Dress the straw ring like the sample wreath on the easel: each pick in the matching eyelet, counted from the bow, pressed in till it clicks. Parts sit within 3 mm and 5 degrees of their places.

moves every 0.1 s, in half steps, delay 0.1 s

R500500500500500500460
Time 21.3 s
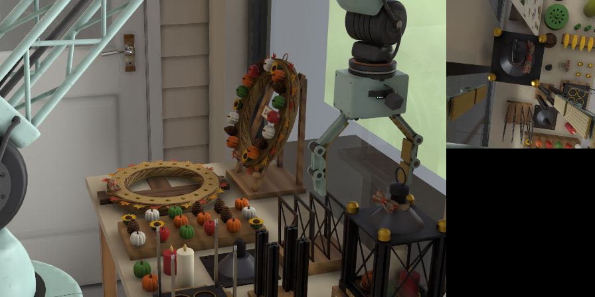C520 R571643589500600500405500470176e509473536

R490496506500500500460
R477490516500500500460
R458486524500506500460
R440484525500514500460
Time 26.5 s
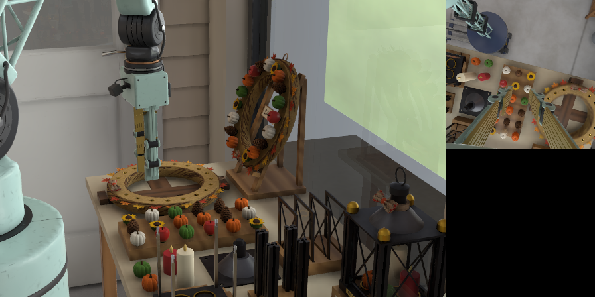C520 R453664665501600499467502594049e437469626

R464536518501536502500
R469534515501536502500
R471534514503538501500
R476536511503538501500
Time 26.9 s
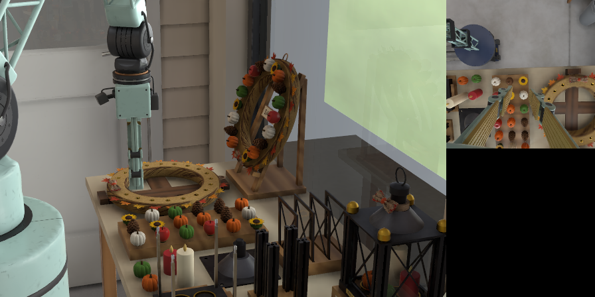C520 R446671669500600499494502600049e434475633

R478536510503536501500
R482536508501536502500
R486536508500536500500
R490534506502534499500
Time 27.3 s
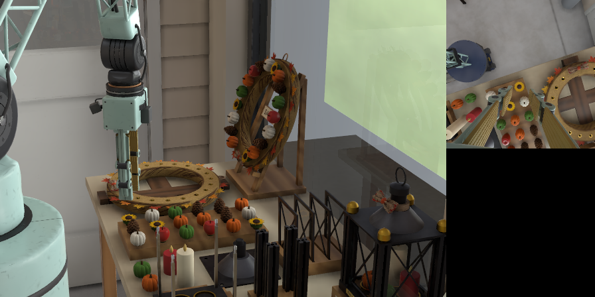C520 R442679671500600499522501598049e433482639

R490532503502532499500
R494526501503528501500
R498520501501522502500
R500514500500514500500
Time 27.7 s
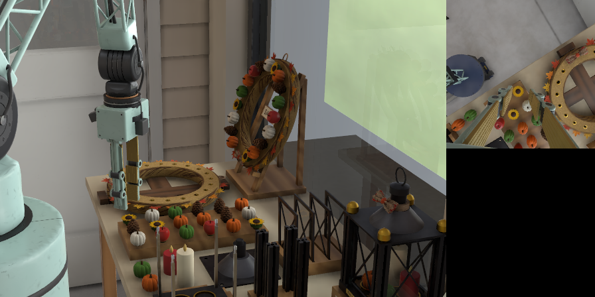C520 R441685671500600499542501591049e433487642

R500508500500508500500
hold
R500500500
hold
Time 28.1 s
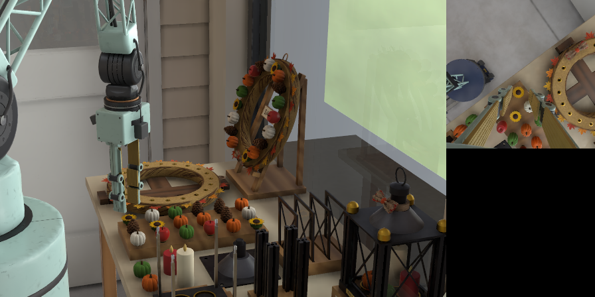C520 R441686671500600499545501589049e433488643

hold
R503512494
R506526485
R506538485
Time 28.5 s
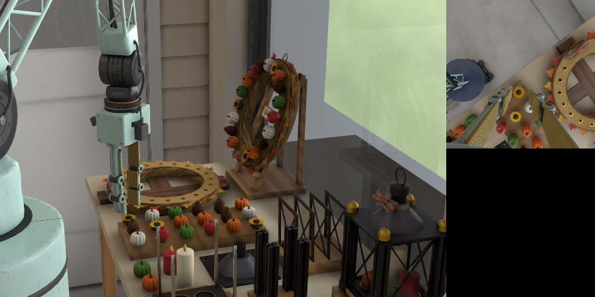C520 R441689670500600499545501589049e434490644

R503542489500500500460
R502536495500500500460
R502522499500500500460
R500508500
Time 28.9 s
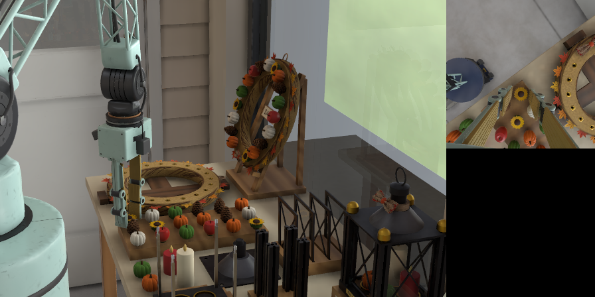C520 R442696669500600499545501589049e436496648

R500502500
hold
R500500500500500500463
hold
